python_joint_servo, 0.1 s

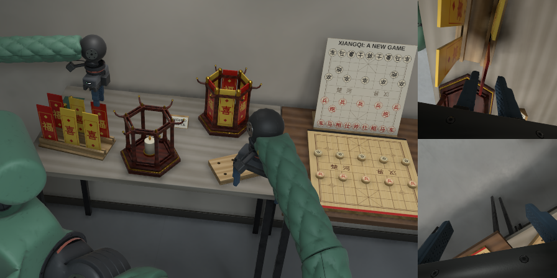R joints 150 79 -121 127 -65 106 -131, 498 -434 300, 0 0 -100, 0 100 0, 110. L joints 114 56 -103 113 105 -91 -19, 699 278 192, 0 0 -100, 96 27 0, 26. Torso joints 462. Base. Camera -432 -790 1256, 68 37 -63, 51 -86 4
right.servo_j([2.625, 1.381, -2.116, 2.222, -1.128, 1.853, -2.290])
right.gripper.move(0.110)
left.servo_j([1.990, 0.976, -1.793, 1.965, 1.827, -1.595, -0.334])
left.gripper.move(0.026)
torso.move(0.462)
base.move(0.000, 0.000, 0.000)

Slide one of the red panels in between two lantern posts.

left.servo_j([1.974, 0.979, -1.795, 1.973, 1.812, -1.582, -0.330])
